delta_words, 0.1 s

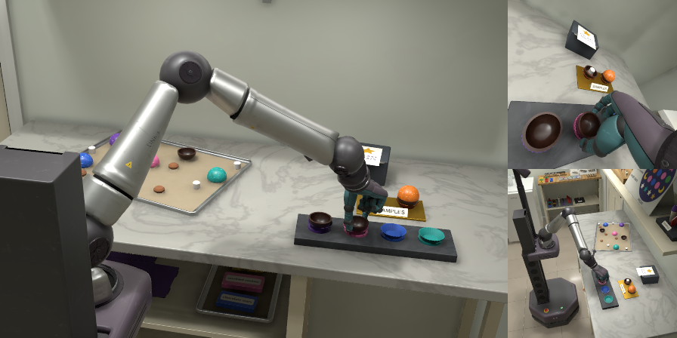R 265 713 1188, 0 100 0, 66 0 75, 34, tips 14 13 124, 14 79 125, 6 45 63, -10 43 56, -22 41 51. Base. Camera 763, 2 45 90, 100 -4 0

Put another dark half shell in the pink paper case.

R up 9 open 9t500493500i500508500m500499505r500498504l500499503 B500500500
